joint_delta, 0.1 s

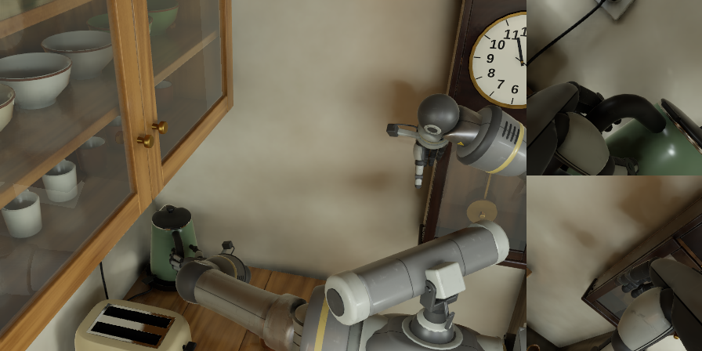R joints 140 11 -67 89 -86 113 -100, 428 54 588, 0 0 -100, 100 0 0, 81, tips 13 -10 103, 18 89 104, 3 90 105, -11 90 102, -24 88 86. L joints 83 68 -110 77 3 -87 -147, 556 673 160, 74 67 -7, 67 -74 0, 40, tips 13 -13 104, 18 -65 105, 3 -66 105, -11 -66 102, -23 -72 91. Torso joints 255. Camera -676 90 1177, 84 23 -49, 27 -96 1

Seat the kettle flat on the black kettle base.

R501500500500500500501500 L502504501543484482498501t500500500i500501500m500500500r500500500l500502501
